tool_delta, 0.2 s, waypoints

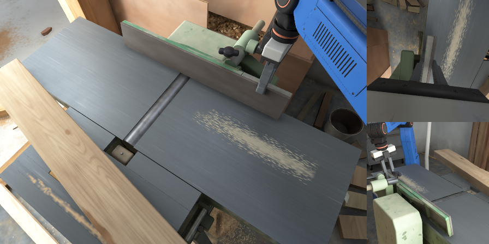R 206 593 449, -10 98 -15, -55 -18 -81, 28. Camera 1486, -5 87 49, 100 6 0

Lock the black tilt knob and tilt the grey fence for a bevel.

R500498500500500501522
